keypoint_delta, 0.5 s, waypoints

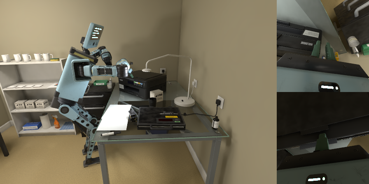R -80 400 1613, 44 79 44, 70 1 -72, 0. L -313 417 1746, 21 95 22, -70 -1 71, 19. Base. Camera 621, -1 34 94, 100 3 0

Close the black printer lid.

R500498499492500508507500492 L500500500485499515514500485 B500500500
